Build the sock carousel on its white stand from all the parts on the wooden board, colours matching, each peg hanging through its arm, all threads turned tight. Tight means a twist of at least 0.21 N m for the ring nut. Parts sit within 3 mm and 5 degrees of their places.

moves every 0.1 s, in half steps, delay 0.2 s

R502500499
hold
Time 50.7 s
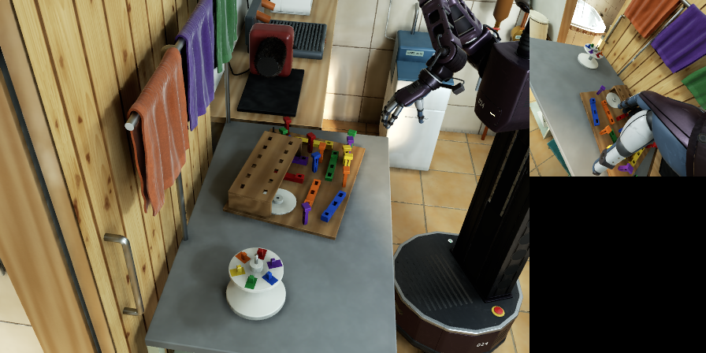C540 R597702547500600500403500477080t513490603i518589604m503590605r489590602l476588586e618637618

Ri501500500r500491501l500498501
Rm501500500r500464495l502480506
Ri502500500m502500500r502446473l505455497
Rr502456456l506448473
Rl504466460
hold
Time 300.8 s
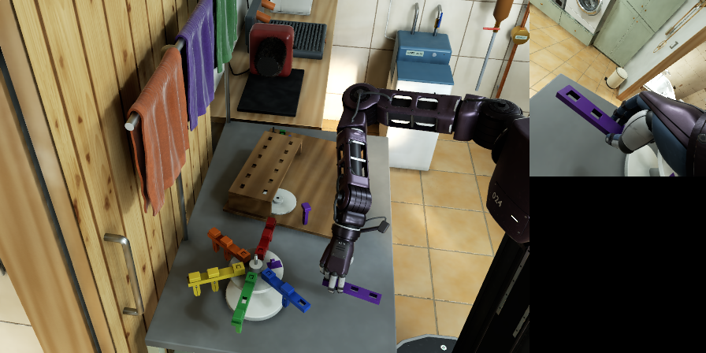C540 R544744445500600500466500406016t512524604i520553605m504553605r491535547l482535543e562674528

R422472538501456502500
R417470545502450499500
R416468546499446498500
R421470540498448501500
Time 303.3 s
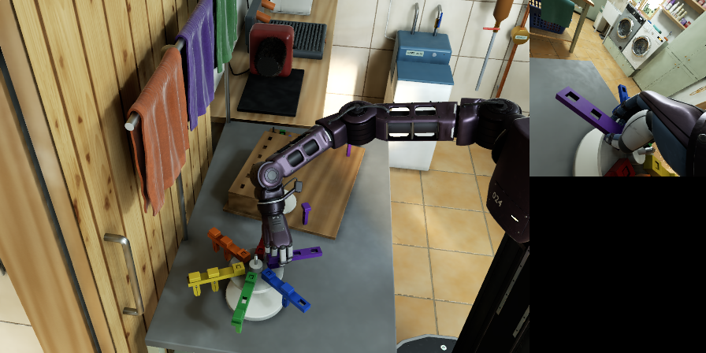C540 R514741461502600501526500403016t512524604i520553605m504553605r491535547l482535543e558682515

hold
R502498499
hold
hold
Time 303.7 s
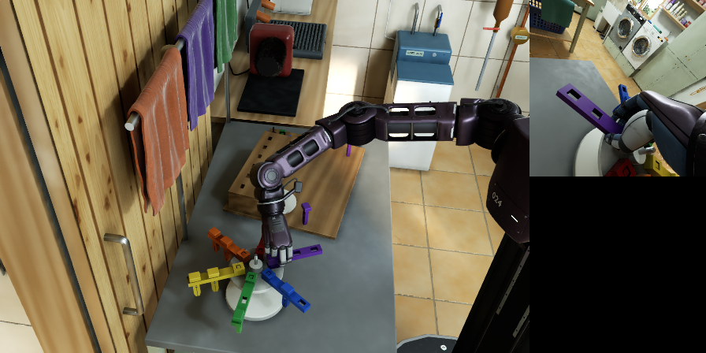C540 R514741461503600501526500403016t512524604i520553605m504553605r491536547l482535543e558682515

hold
R502496499
R502490499
R502486499
R502486499
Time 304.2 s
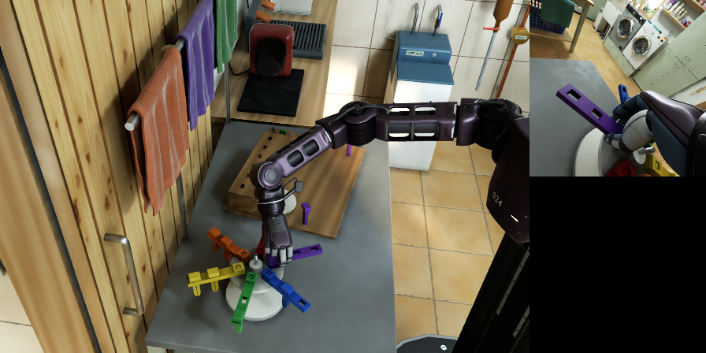C540 R514741461503600501526500403016t512524604i519553605m504553605r491536547l482535543e558682515

R504490500
R506494498498500504500
R506500498
R504506500499500503500
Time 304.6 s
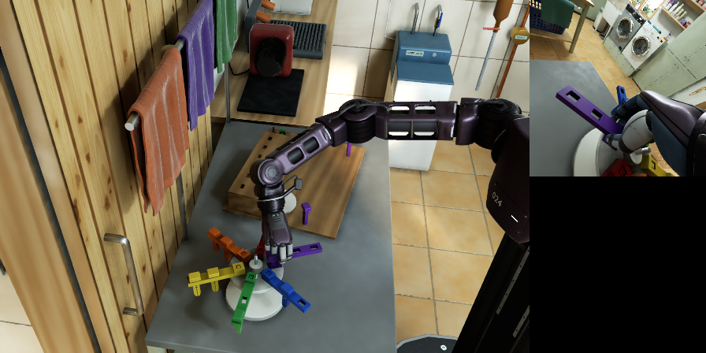C540 R514739461502600501526500403016t511524604i519553605m504553605r491536547l482535543e558681516

R502508499
R502508499
R503508498
R504508500
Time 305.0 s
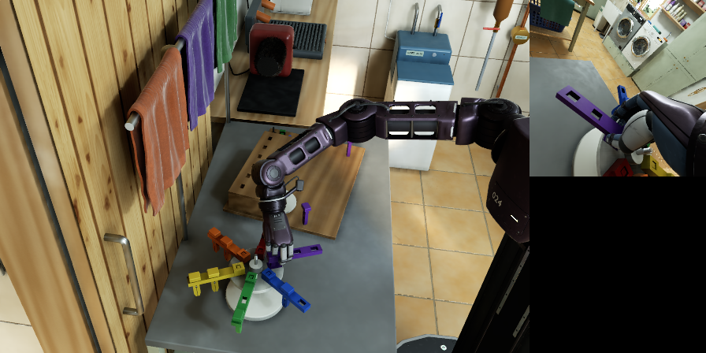C540 R514740461501600500526500403016t511524604i519553605m504553605r491536547l482535543e559681517

R502508499
R502510499
R502510499
R502510499
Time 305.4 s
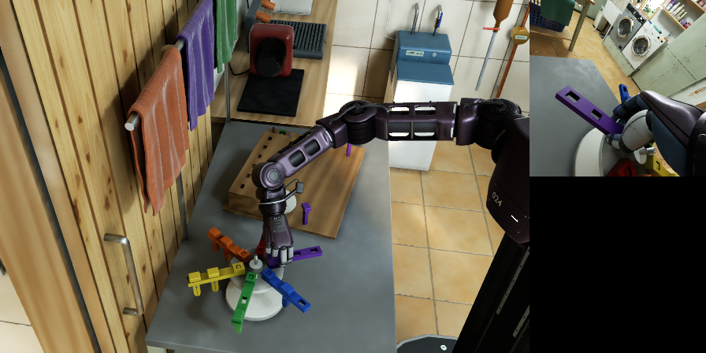C540 R514742461501600500526500403016t511524604i519553605m504553605r491536547l482535543e559682517

R502508499
R502508499
R502506499
Rm501486493
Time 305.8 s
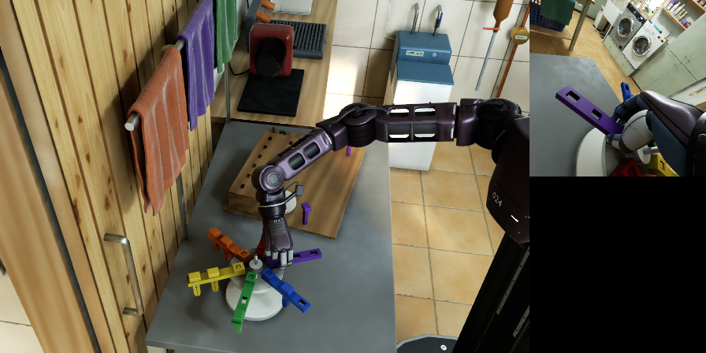C540 R514744461501600500526500403016t511524604i519553605m504553605r491536547l482535543e559684516

hold
hold
hold
R503500498t502519494i498490496m499491496
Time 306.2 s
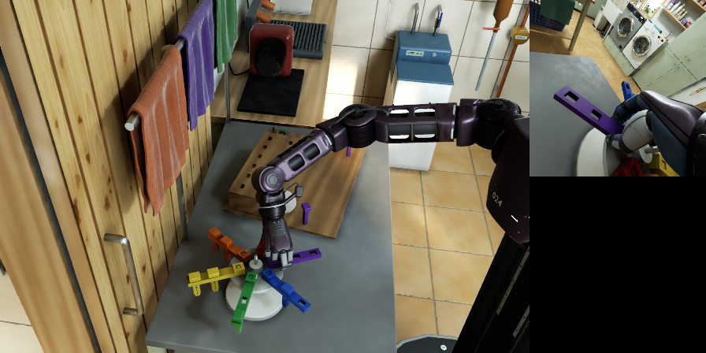C540 R514745461501600500526500403016t511524604i520552605m507553605r491536547l482535543e559684516

Rt500505499i500498499m499498499
Rt500499500i500502500m500502500
Rt500497500i500504500m500504500
Rt500494500i500507500m500506500r500500501l500500501
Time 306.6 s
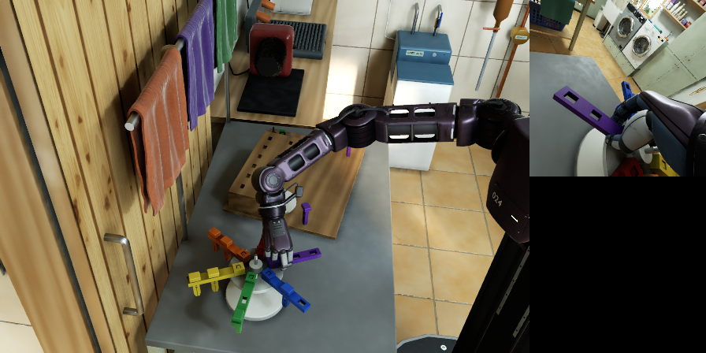C540 R514745461501600500526500403019t511522604i520553605m506554605r491536547l482535543e559684516

Rt501493500i500508500m499508500r500498503
Rt501496500i500506500m499505500r500499503l500498504
Rr500499505l500499503
Rr500499504l501498503
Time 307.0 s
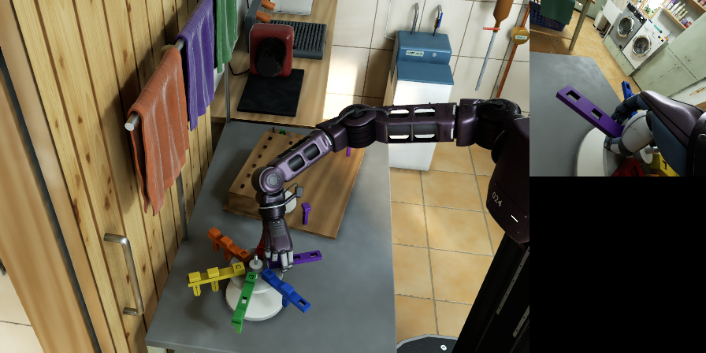C540 R514745461501600500526500403031t512517604i520561605m506561605r491535549l482535544e559684516

Rr500500503l501499503
R502496499i500499500r500500502
Rr500500502
Rl500500501
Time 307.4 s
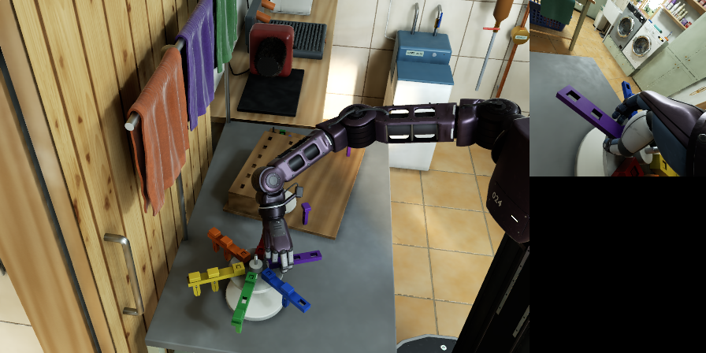C540 R514745461501600500526500403033t512516604i520562605m506562605r492534554l482532548e559684516

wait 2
R504472500
R506448506500504500500i500501500
R511442533501524502500e517458572
R522458564500548500500e534460609
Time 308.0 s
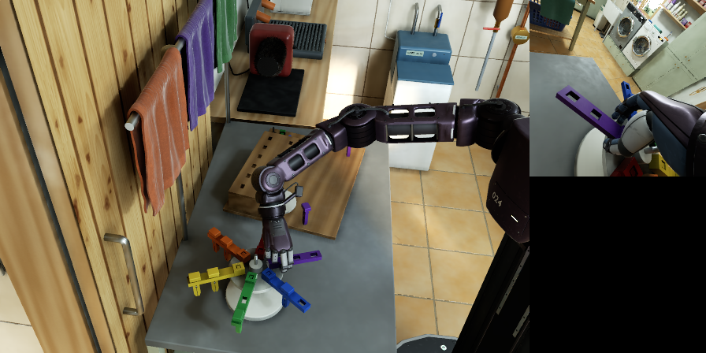C540 R514743461501600500526500403033t512516604i520561605m506562605r492534555l482532550e559684516

R531480589500566500500e556468633
R536500598498572501500e565474625
R534510599500576500500
R535512596500576500500
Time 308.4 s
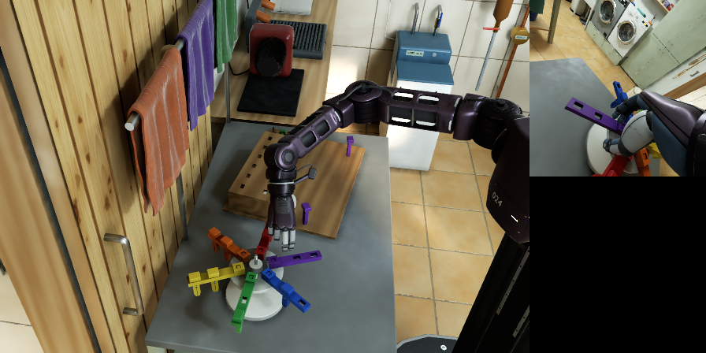C540 R517735471500600500500500400033t512516604i520562605m506562605r492534555l482532550e565676534

R535512596499576498500
R536512598497576499500
R535512601499578498500
R533512597500576500500
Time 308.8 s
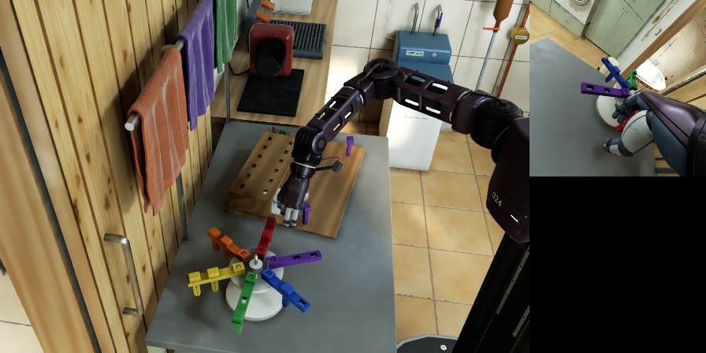C540 R523737491500600500451500413033t512516604i520562605m506562605r492534555l482532550e580672554

R531516589500572500500
R526522578500562500500
R516534551502540499500
R509542525502520499500
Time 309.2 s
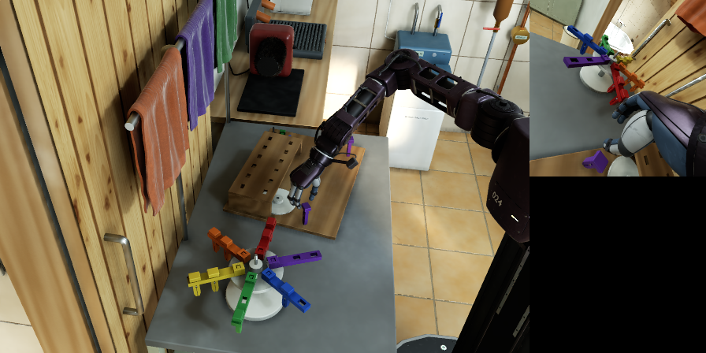C540 R530740510500600499414499448033t512516604i520562605m506562605r492534555l482532550e596672566

R502532506
R499514498500502500500
R501502497
hold
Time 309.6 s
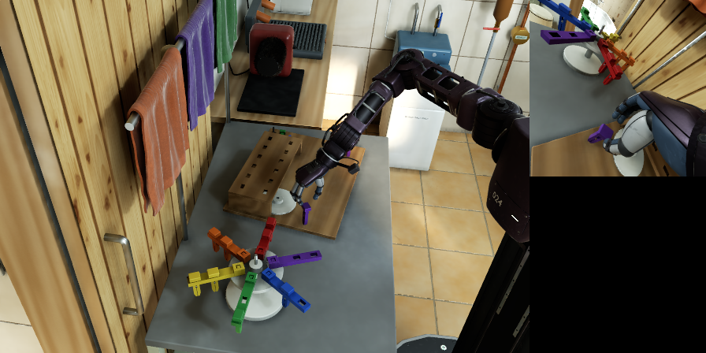C540 R532747518500600500406500465033t512516604i520562605m506562605r492534555l482532550e599674567

hold
R499510498503498501500
R497522499
R499528498
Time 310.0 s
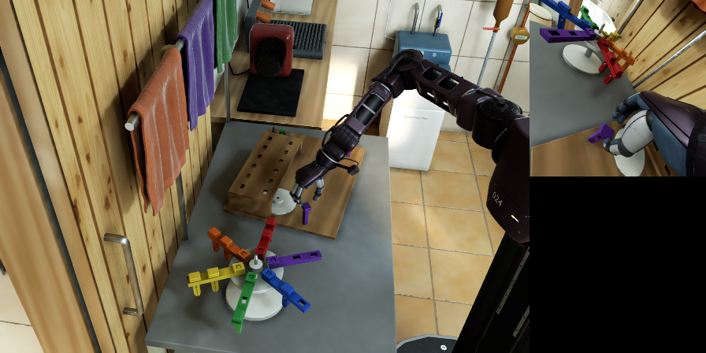C540 R532747518500600500406500465033t512516604i520562605m506562605r492534555l482532550e598674567

R499524498500498500500t501505500i500496500m500496500
R501518497
R502510499i500496500m500496500
Rt500504500i500496500m500496500
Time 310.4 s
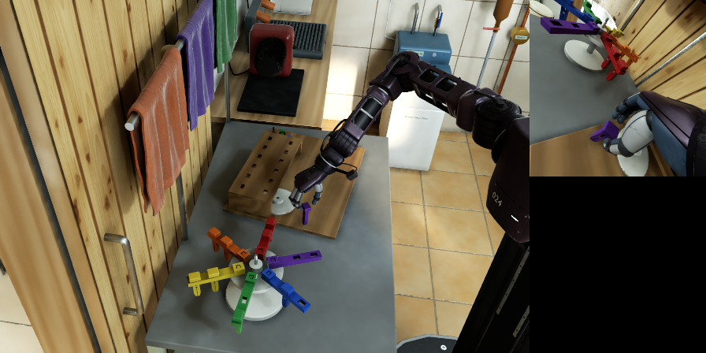C540 R532752518500600500407500464029t512518604i520561605m506560605r492534555l482532550e596675566

Rt500504500i500496500m500496500
Ri500496500m500496500
Rt500504500i500496500m500496500
Rt500499500i500496500m500495500
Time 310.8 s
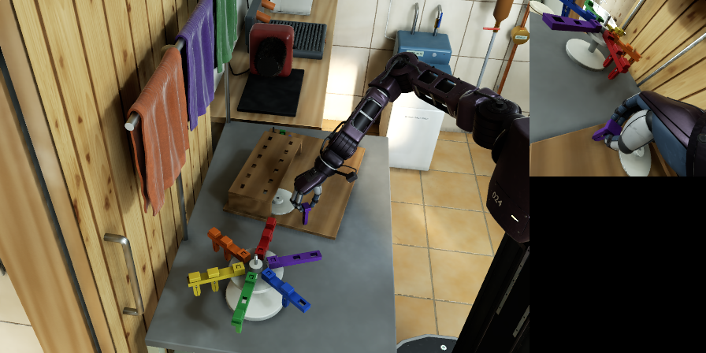C540 R532753518500600500407500464021t513523604i520556605m506556605r492534555l482532550e596675566

Rt500501500i501500500m499500500
Rt500507498i500498499m499498499
R501488497t501514496i499497499m500497498r500500497l501501498
R500464496t501516495i499494498m500494497
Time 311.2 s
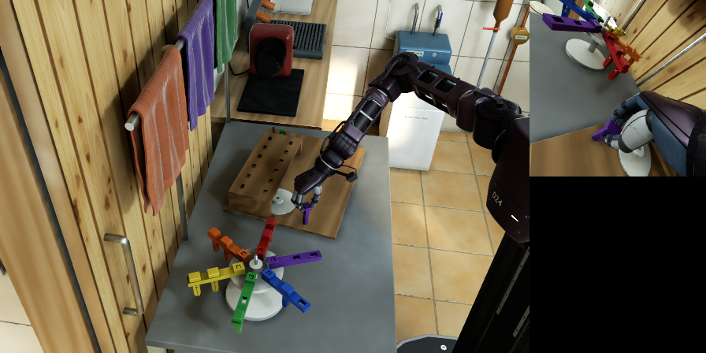C540 R532753518500600500407500464018t513522605i520553605m506553605r492534555l482532550e596675566

R500444478500486500500m500493497
R503436453500464500500i499492498r500500498l500500498
R504442429502444499500r500500498
R503452415503432501500i499493498r500500498l500500498e464486480
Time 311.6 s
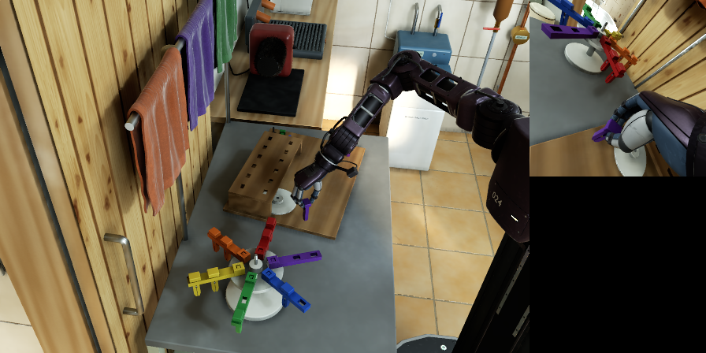C540 R532747517500600500408500461015t513526604i520554605m505553605r492534553l483533548e597674567

R501458409501426502500r500500498l500500498e451484472
R503462411501426502500e445484466
R504462410501426502500r500500498l500501498
R504460410501426502500
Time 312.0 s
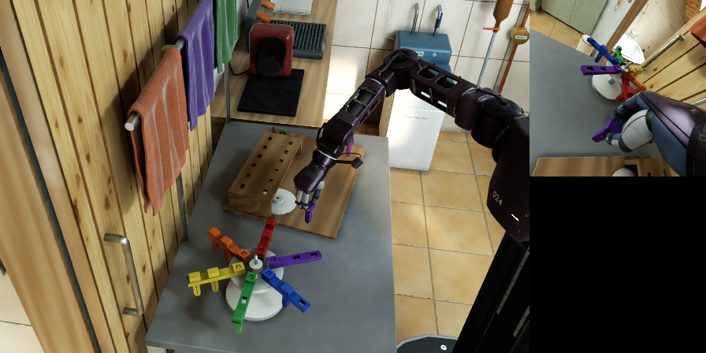C540 R532738502499600501432500427015t513525604i520553605m505553605r492534550l482533545e592671564

R504460410498426501500
R506462409498426501500r500501499l500501499
R505464414499430503500
R505464421501436502500
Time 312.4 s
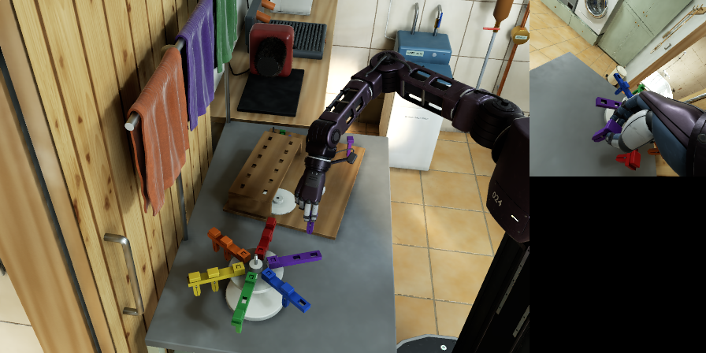C540 R533729482498600501481500402015t513525604i520553605m505553605r492534549l482534544e577669552

R505480437501448502500e456498442
R504502457500464500500t502513496r500501499e469502455
R504516476498480501500
R501512490
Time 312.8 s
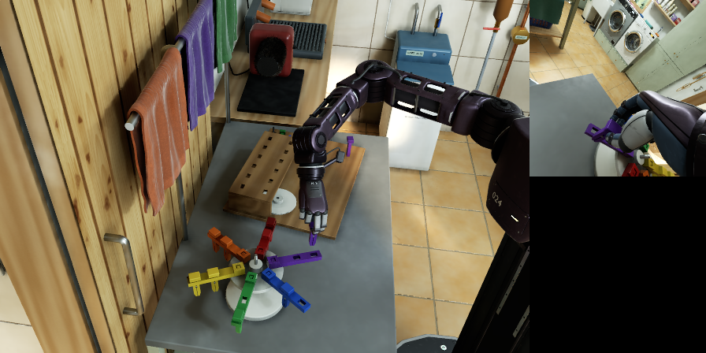C540 R533724469497600500518500402015t513525604i520553605m505553605r492535548l482535543e569669542

hold
R502498499
hold
hold
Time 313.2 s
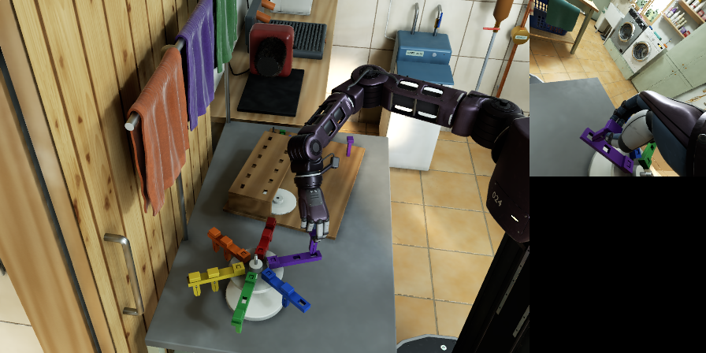C540 R533726466496600499527500404015t513525604i520553605m505553605r492536547l482535543e567670538

R504500500500498500500
R507502500499496498500
R508502502497494499500
R507502500497496499500
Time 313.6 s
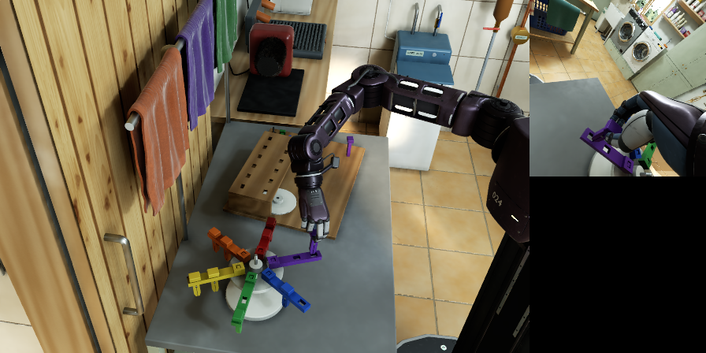C540 R533726466497600499527500404015t513525604i520553605m505553605r492536547l482535543e567670538

R507504500
R504508500500498500500
R502510499
R501510497
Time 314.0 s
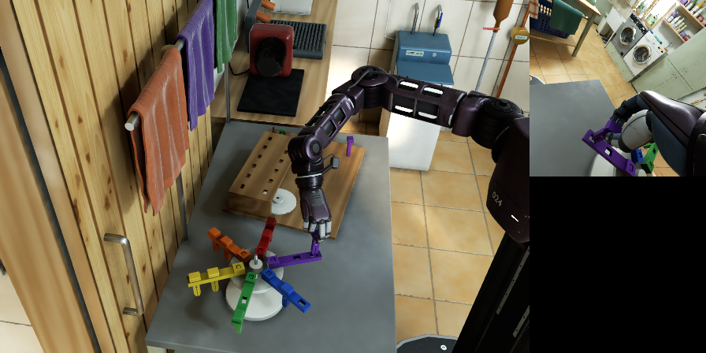C540 R534727467497600497530498405015t513525604i520553605m505553605r492536547l482535543e567671539

R502508496
R503508498
R502510499
R502510499
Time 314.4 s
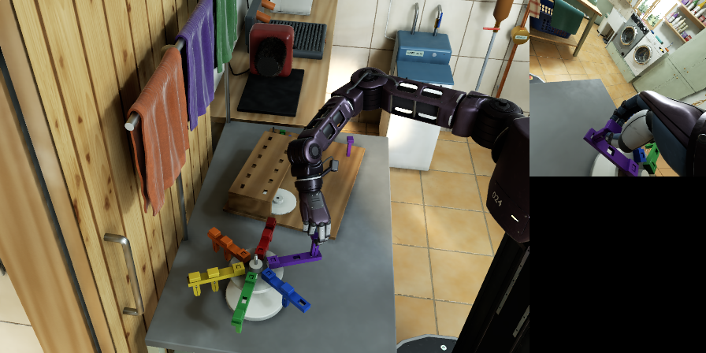C540 R534729466497600497530498405015t513525604i520553605m505553605r492536547l482535543e567672539

hold
hold
hold
R502516499
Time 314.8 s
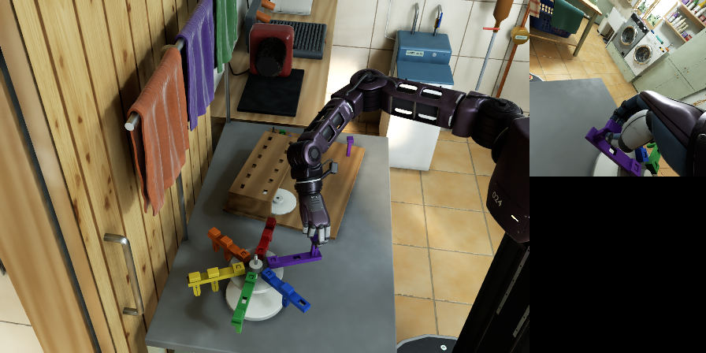C540 R534731467497600497530498405015t513525604i520553605m505553605r492536547l482535543e567673538

R502532499
R502544499
R501542497
R501538497
R501528497
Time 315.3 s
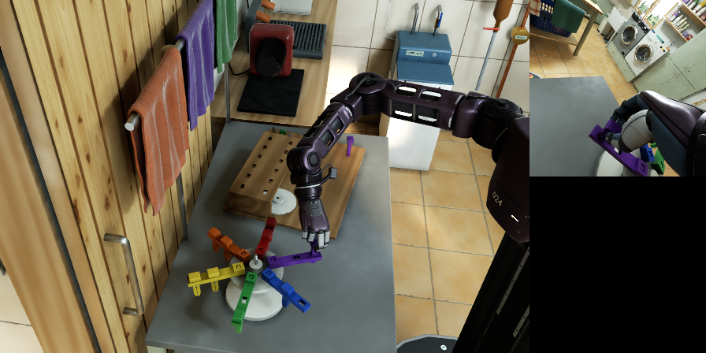C540 R534737467497600497530498405015t513525604i520553605m505553605r492536547l482535543e567677537

R502518499
R502510499t500510497i499494498m500495498
Rt500503499i500498499m500498499
R502500499t500499500i500501500m500501500
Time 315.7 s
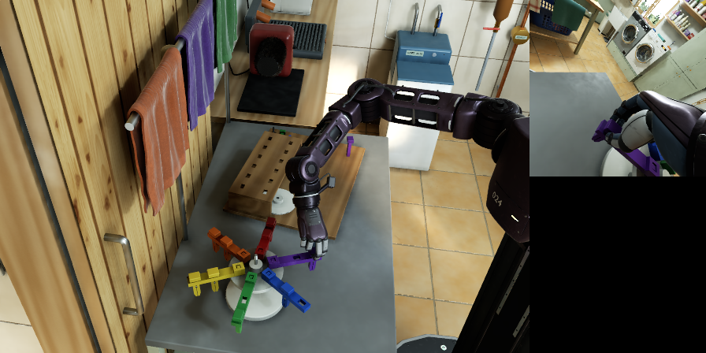C540 R533742466497600497530498405015t513525604i520553605m505553605r492536547l482535543e566679536

Rt500497500i500504500m500503500
Rt500496500i500505500m500505500
Rt500494500i500506500m500506500r500500503l501498502
Rt500496500r500499503l500498505
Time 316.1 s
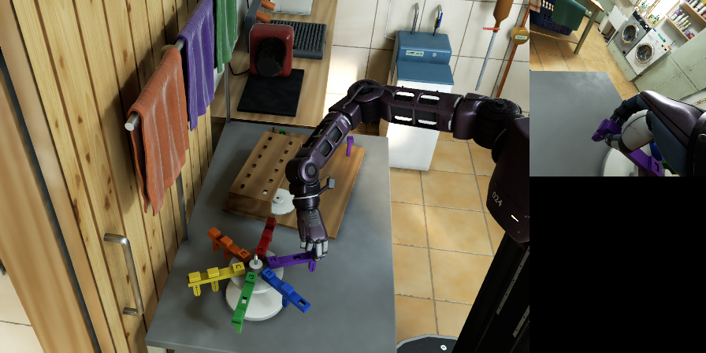C540 R533743466497600497530498405019t513523604i520555605m506555605r492536547l482535543e566679536

Rr500498506l500499503
Rr500500503l500500502
Rr500500503l500500501
Rr500500502
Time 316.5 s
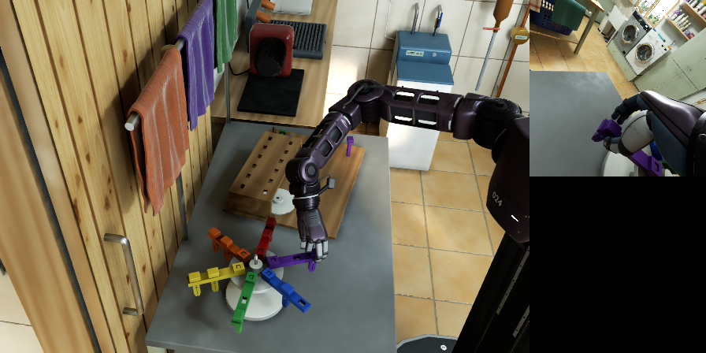C540 R533743466497600497530498405029t513518604i520561605m506560605r492535551l482533546e566679536

Rl500500501
Rr500500502l500500501
Rr500500502l501500503
R503492498e497488499
R503476498
R502464499t500498500i500501500m500502500
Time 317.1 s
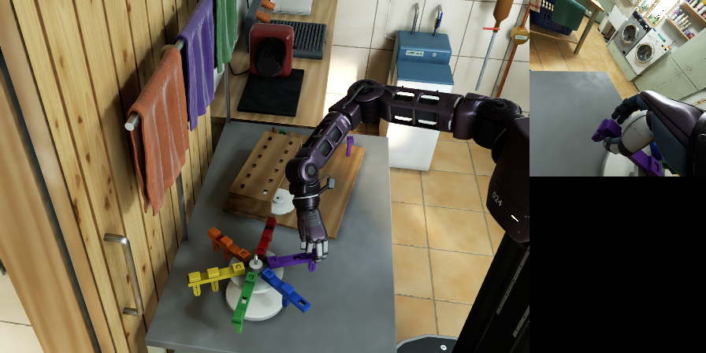C540 R533743466497600497530498405030t513518604i520561605m506561605r492534555l482533548e566679536

R502460499
R502470499i500501500
R503484498
hold
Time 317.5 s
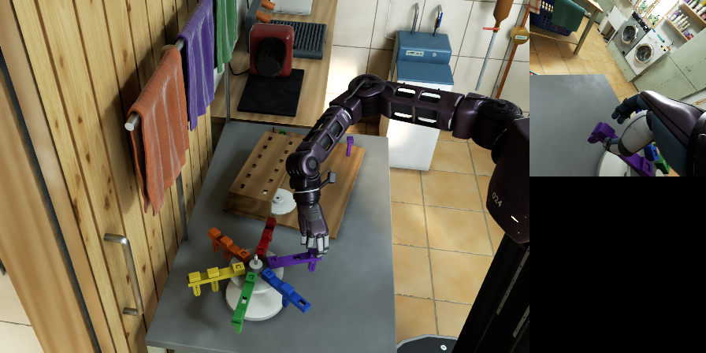C540 R533737466497600497530498405032t512517604i520561605m506562605r492534556l482533550e566676537

hold
hold
B500499496
B499496485
B498491469
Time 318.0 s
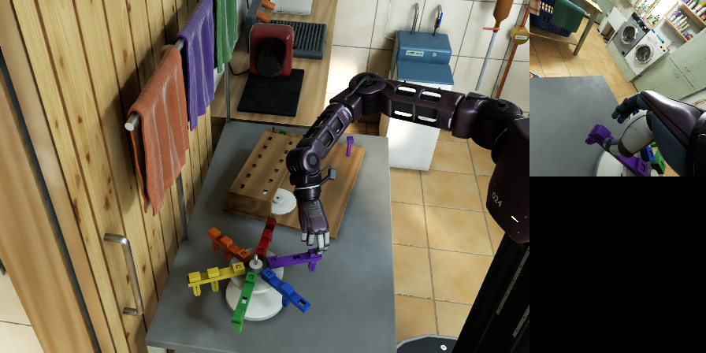C540 R533735466497600497530498405033t512516604i520562605m506563605r492534556l482533550e567675538

B496486452
B495482440
B494479430
B493479427
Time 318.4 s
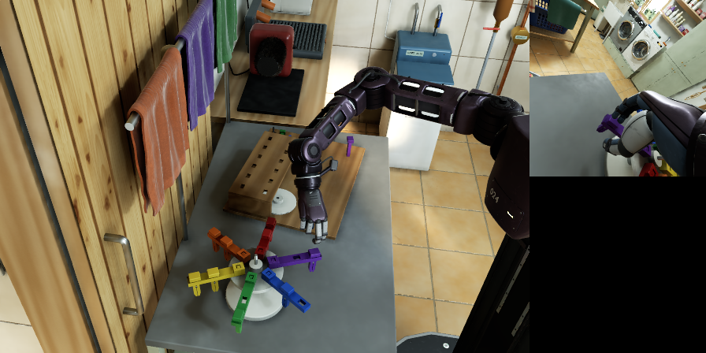C540 R534735479497600498523498403033t512516604i520562605m506563605r492534556l482533550e572675548

B493479426
B494480431
B495482438
B496486451
